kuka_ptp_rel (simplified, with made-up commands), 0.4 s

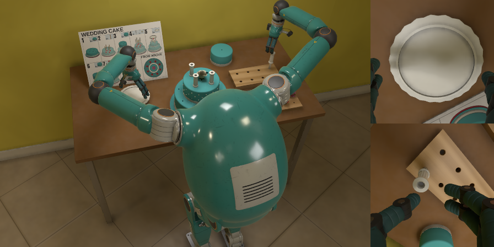R joints 120 98 -96 85 -74 84 60, 512 -494 899, 1 1 -100, -65 76 0, 31, tips 0 -24 146, 12 23 147, -12 24 147. L joints 100 61 -71 81 -92 84 85, 596 235 786, 0 0 -100, 74 67 0, 126, tips 0 75 146, 12 -75 147, -12 -75 147. Torso joints 371. Base. Camera -763 486 2104, 61 -24 -76, -37 -93 0

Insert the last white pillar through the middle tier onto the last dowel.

R: PTP_REL {A1 -1.61, A2 -0.57, A3 -0.25, A4 -3.64, A5 0.36, A6 -1.26, A7 -0.29}
R: GRIP(31.1)
L: PTP_REL {A1 0.01, A2 0.02, A3 0.00, A4 0.05, A5 -0.01, A6 0.01, A7 0.04}
